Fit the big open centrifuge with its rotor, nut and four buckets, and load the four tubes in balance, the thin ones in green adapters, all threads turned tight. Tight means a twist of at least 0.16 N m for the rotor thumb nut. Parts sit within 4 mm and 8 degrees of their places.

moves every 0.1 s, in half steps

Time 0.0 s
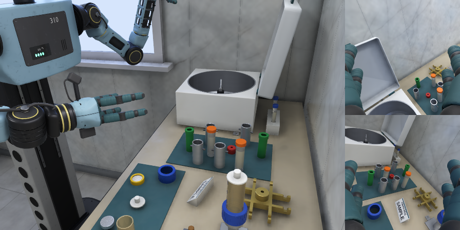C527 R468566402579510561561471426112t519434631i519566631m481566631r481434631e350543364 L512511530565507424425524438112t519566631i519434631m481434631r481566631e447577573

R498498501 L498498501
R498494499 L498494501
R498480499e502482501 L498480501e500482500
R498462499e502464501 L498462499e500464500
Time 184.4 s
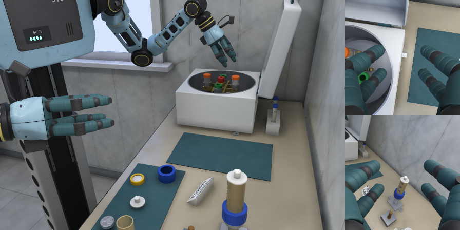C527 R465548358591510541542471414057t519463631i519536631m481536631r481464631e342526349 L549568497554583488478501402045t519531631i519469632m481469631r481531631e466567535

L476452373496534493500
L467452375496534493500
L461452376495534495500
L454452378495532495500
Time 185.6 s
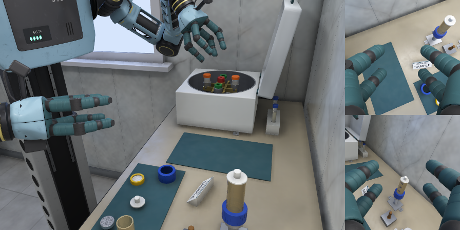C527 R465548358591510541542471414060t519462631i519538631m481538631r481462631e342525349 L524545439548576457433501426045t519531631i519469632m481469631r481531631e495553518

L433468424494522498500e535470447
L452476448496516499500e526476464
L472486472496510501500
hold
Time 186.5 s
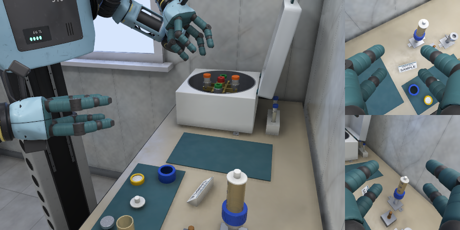C527 R465548357591510541542471414060t519462631i519538631m481538631r481462631e342525349 L513540425543574449424500435045t519531631i519469632m481469631r481531631e500549510

hold
R497498503
hold
hold
R499498504
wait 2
R499496502
R505490497499504496500
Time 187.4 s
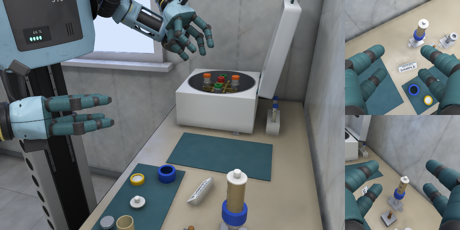C527 R465548358591510541542471414060t519462631i519538631m481538631r481462631e341525349 L513540425543574449424500435045t519531631i519469632m481469631r481531631e500549510

R514478487500512492500
R523462475500520485500
R529446460501530482500
R530434444501542480500
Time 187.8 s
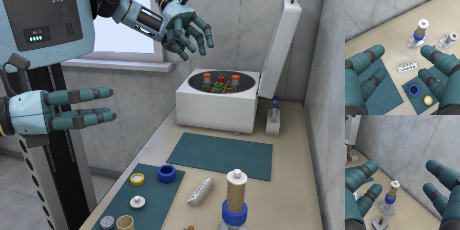C527 R469543353595504532531468410060t519462631i519538631m481538631r481462631e342527349 L513540425543574449424500435045t519531631i519469632m481469631r481531631e500549510

R526430426503552480500
R515434407506560485500
R498446392510564492500
R474466379515566504500e490554522
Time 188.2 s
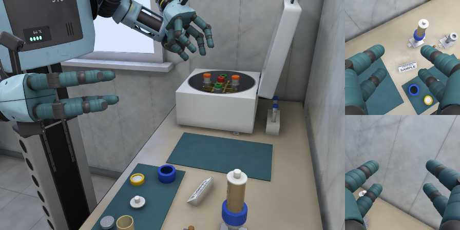C527 R472531338600495500499469405060t519462631i519538631m481538631r481462631e342532351 L513540425543574449424500435045t519531631i519469632m481469631r481531631e500549510

R451490375521566516500e482554528
R424518380526560528500e477554533
R402544393531552537500e469552539
R383564413536544543500e466550543
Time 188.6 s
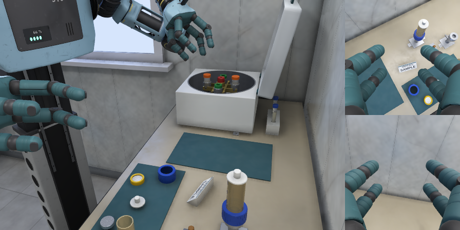C527 R464532319595506469471479407060t519462631i519538631m481538631r481462631e337540356 L513540425543574449424500435045t519531631i519469632m481469631r481531631e500549510

R370572436540532546500e461544545
R361574461539522548500e458536547
R361568486538510545500e457526546
R366560506534502542500e458518542
